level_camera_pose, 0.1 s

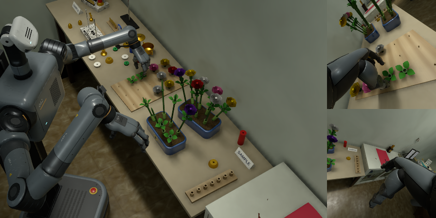R -109 1073 790, 0 100 0, 98 0 -19, 96, tips 17 -13 122, 29 106 123, 6 107 125, -18 107 121. L -110 1499 1586, -1 100 0, -72 -1 70, 33, tips 17 -12 124, 27 -80 125, 6 -44 75, -13 -40 67. Base. Camera 2333, 1 76 65, 100 -1 0
R473768448500600500598500481096t500500500i500500500m500500500r500500500 L472875646499600500428499570033t500500500i500500500m500500500r500500500 B500500500

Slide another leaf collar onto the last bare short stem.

L473877647499600500428499570033t500499500
